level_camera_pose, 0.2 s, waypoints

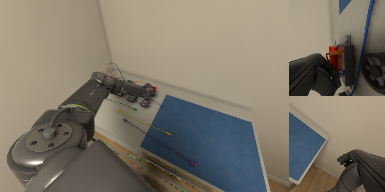R 511 312 -94, 0 100 1, 59 -1 81, 81, tips 13 -10 103, 18 89 104, 3 90 105, -11 90 102, -24 88 86. L 7 591 645, -48 68 55, -73 5 -69, 0, tips 12 -43 88, 21 -19 75, 6 -38 53, -8 -37 48, -18 -36 43. Base. Head 37 46. Camera 623, 0 71 70, 100 0 0
R628578226500600501559499581081t500500500i500500500m500500500r500500500l500500500 L502648411452568555427505431000t500500500i500500500m500500500r500500500l500500500 B500500500 E500500

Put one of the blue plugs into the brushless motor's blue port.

R628578227500600501559499581081 L502648412452568555427504431000t509478478i499499501m500500499r500501498l500501500
